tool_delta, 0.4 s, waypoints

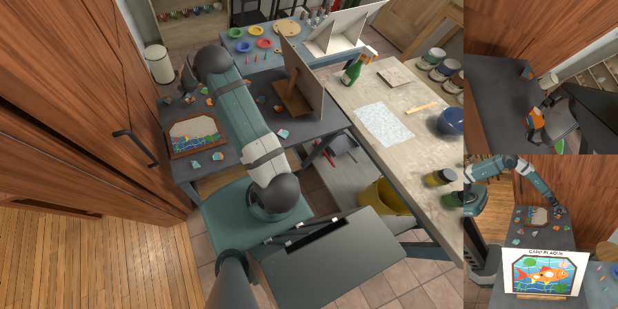R -233 763 702, 14 99 7, -67 4 74, 26, tips 15 17 125, 15 74 125, 6 43 69. Base. Camera 817, 0 90 43, 100 0 0

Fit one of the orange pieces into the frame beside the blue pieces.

R551426492510505497485t501505499i500496500m500500500
